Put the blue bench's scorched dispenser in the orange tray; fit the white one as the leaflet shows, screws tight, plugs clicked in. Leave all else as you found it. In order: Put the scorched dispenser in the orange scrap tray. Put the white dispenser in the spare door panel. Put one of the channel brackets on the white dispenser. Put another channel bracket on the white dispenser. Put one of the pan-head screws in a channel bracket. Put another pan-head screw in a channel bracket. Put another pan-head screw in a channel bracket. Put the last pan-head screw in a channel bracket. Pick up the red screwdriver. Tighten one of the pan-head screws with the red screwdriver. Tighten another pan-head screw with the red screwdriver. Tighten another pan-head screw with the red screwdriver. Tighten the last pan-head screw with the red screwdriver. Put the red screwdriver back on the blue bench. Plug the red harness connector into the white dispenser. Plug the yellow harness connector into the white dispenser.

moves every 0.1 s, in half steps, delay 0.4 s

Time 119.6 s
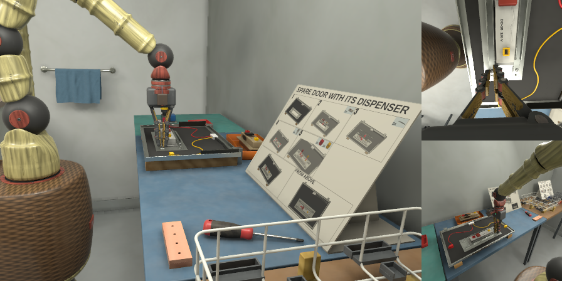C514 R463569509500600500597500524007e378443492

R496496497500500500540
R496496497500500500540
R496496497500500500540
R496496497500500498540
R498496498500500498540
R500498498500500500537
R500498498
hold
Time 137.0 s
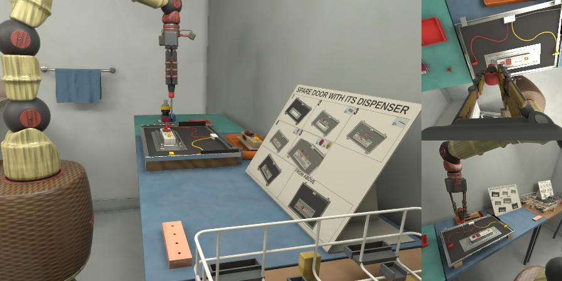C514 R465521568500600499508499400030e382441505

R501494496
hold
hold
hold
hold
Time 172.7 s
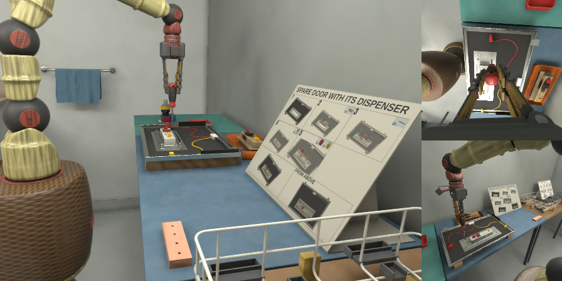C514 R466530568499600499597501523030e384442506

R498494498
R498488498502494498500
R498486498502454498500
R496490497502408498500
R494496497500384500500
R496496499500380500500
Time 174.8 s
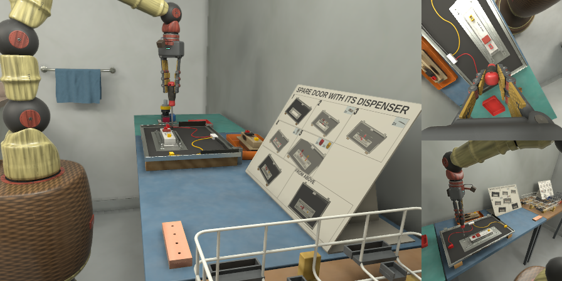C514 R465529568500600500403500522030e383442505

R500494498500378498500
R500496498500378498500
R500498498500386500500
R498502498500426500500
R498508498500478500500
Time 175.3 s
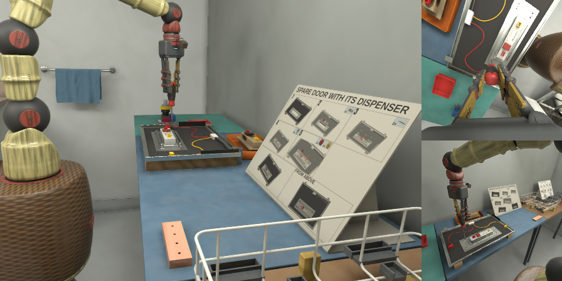C514 R465529567500600500434499425030e383442505

R496506497500542500500
R496500497502592500500
R496500497502618500500
R496500497502624500500
R496500499502626500500
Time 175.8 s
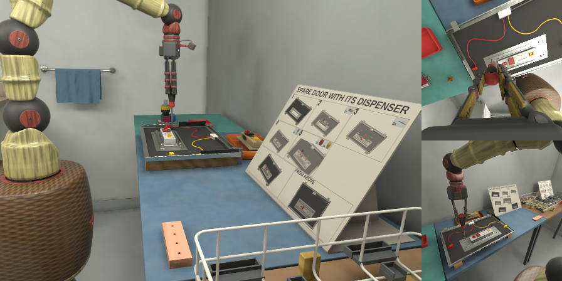C514 R465530567500600500489500401030e383442505

R496500499502626500500
R496500499502626500500
R498500500502616500500
R498500500502576500500
R498500500502532500500
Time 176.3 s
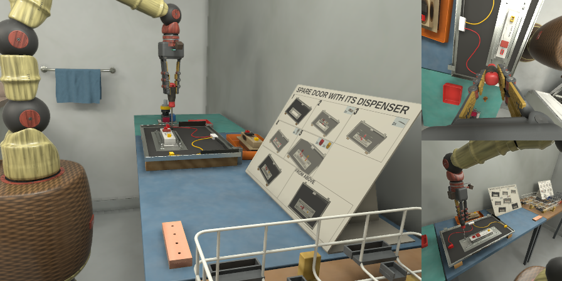C514 R465530567501600500409500458030e383442505

hold
hold
R498500500502546500500
R498500500502592500500
R498500500502616500500
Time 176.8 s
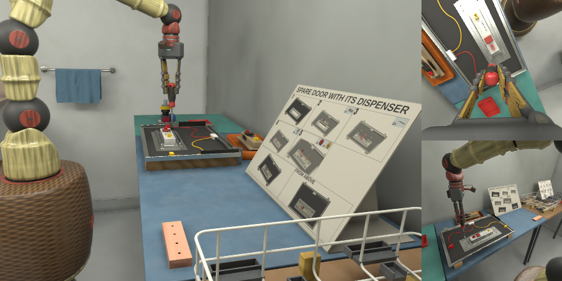C514 R465531568500600499403501523030e383442505

R498500500504618501500
R498500500504618499500
R498500500502618498500
R498500500502620498500
R500500500502612498500
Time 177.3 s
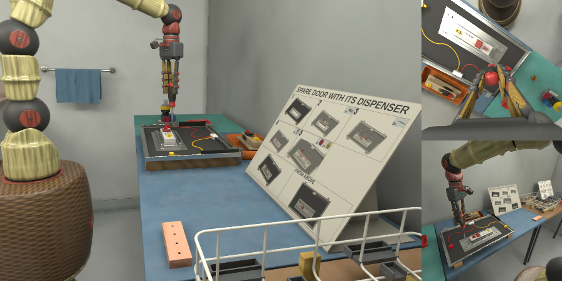C514 R465531568500600499434501575030e383442506

R500500498502572498500
R498500498502530498500
R498500498
hold
R498500498502508500500
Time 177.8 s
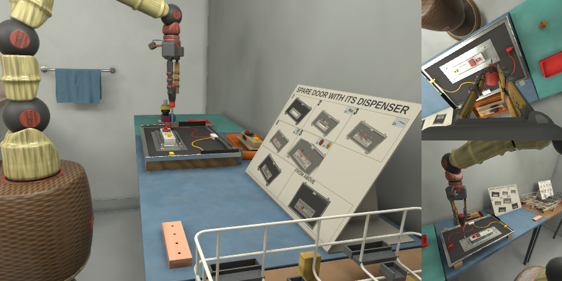C514 R465531568500600499526501596030e384442506

R500500498502546500500
R500500498502586498500
R498500498502610498500
R498500498502616498500
R500500498502616498500
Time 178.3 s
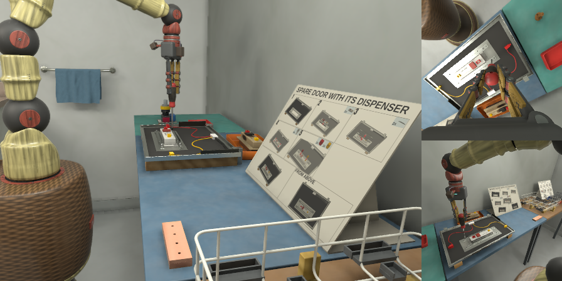C514 R465531568500600499536501593030e384442506

R500500498500616498500
R498500498500616498500
R499500496500608498500
R499500496502570498500
R499500496502530498500
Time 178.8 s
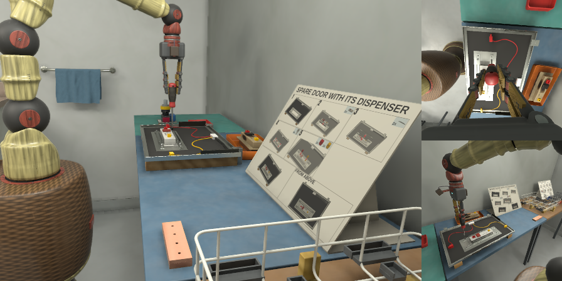C514 R466531568499600500597501524030e384442506

hold
hold
R498494498
R498488498500492500500
R498486500500452500500
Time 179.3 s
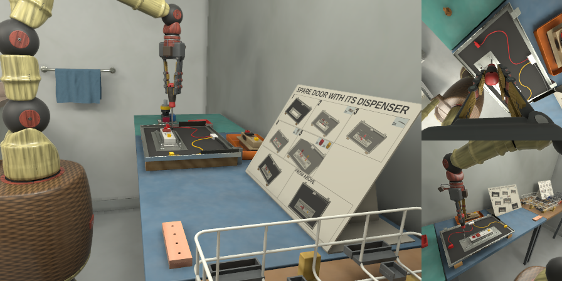C514 R466531568500600500593500464030e384442506

R498490500500410498500
R496494499500384498500
R496496497500380500500
R496496497500380502500
R498496498500380502500
R496496497500378500500
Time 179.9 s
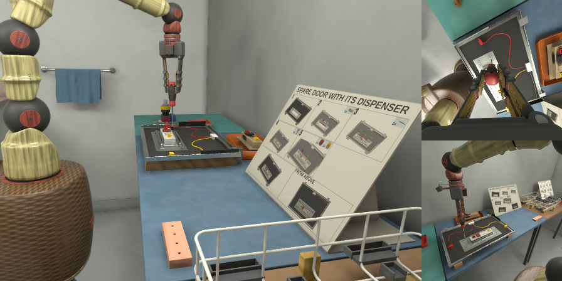C514 R466529568500600500600500494030e384442506

R496496497500378500500
R494496497500378500500
R496496497500380500500
R496496497500380500500
R499496496500378500500
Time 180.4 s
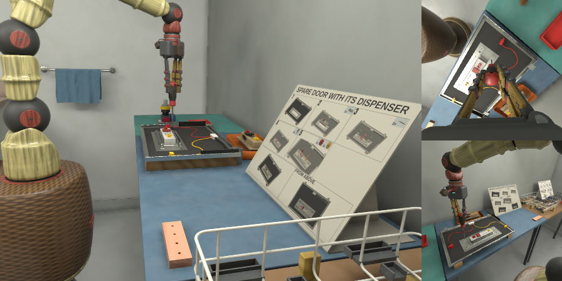C514 R465529568500600500553500585030e383442506

R499496496500378500500
R499496496500378500500
R497496495500380500500
R497496495500380500500
R499496496500378500500
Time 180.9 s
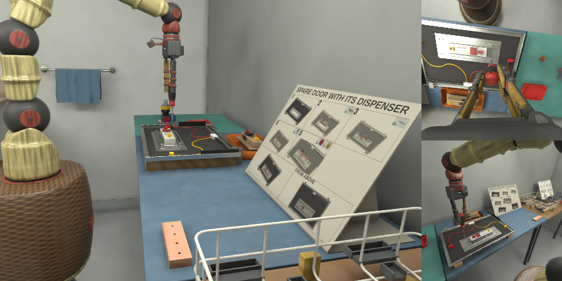C514 R465529568500600500451500587030e383442505

R498496498500378500500
R500496498500378500500
R501496496500380500500
R501494496500380500500
R499496496502386500500
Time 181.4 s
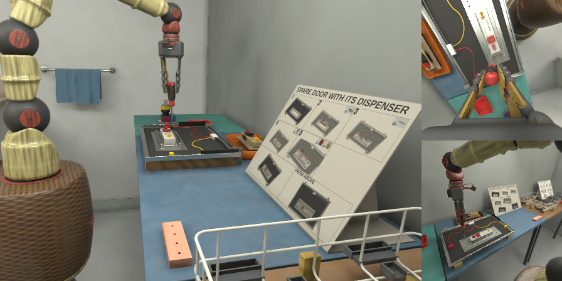C514 R465529568500600500400500499030e383442505

R498502498502426500500
R498508498500478498500
R498506498500544498500
R496500499500592500500
R496500497502618500500
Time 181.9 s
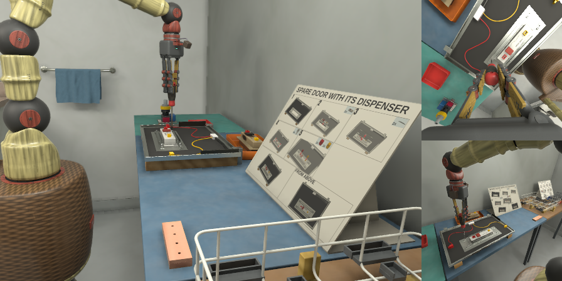C514 R465529567500600500451500413030e383442505

R496500499502622500500
R496500499502624500500
R496500499502624500500
R498500500502624500500
R498500500502614500500
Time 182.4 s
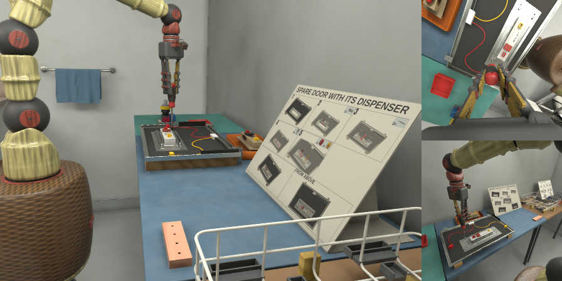C514 R465531567500600499421500439030e383442505

R498500500502574500500
R498500500502530500500
hold
hold
R498500500504546501500
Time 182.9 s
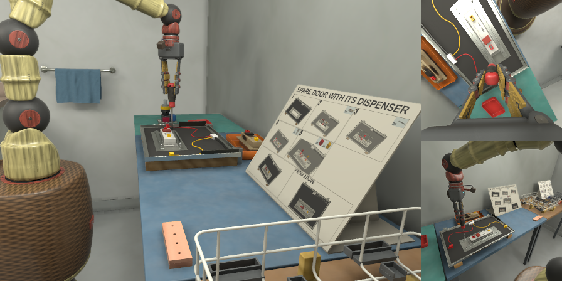C514 R465531568500600499408501540030e383442506

R498500500504592499500
R498500500502616498500
R498500500502618498500
R500500500502618498500
R500500498504618499500
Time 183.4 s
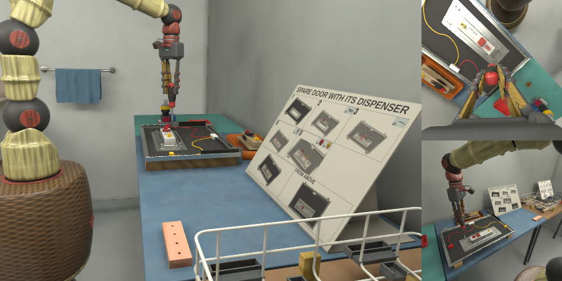C514 R465531568500600499421501561030e384442506

R500500498504620499500
R500500498502614498500
R498500500502576498500
hold
hold
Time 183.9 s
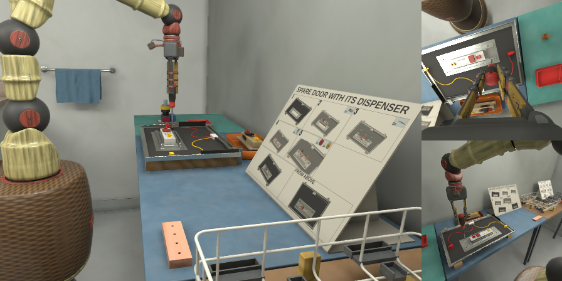C514 R465531568499600499509501600030e384442506

hold
R500500498502550498500
R500500498502594498500
R500500498502618498500
R499500496502620498500
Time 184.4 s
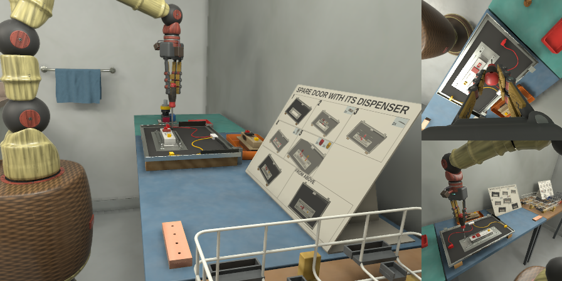C514 R465531568500600499558501582030e384442506

R499500496502622498500
R499500496502614498500
R498500498500576498500
R498500498500536498500
hold
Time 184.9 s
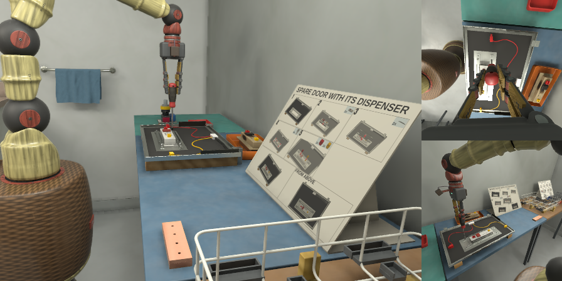C514 R466531568499600499597501526030e384442506

hold
R499492496
R498488498502500500500
R498486498502462500500
R498486498500416498500
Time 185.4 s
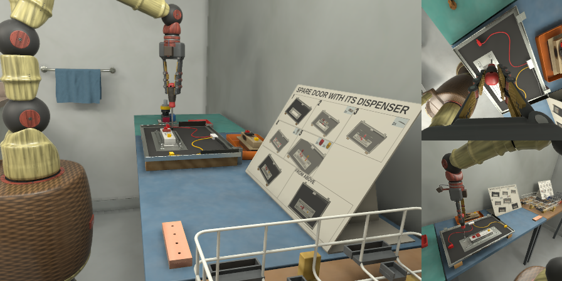C514 R466531568500600499597500476030e384442506

R496492497500386498500
R496496499500380500500
R496496499500380502500
R496496497500380500500
R496496497500380500500
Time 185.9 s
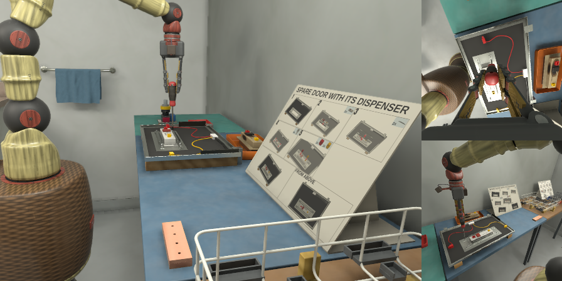C514 R466529568500600500599500513030e383442505

R496496497500380500500
R496496497500382500500
R496496497500382500500
R497496495500380500500
R497496495500380500500
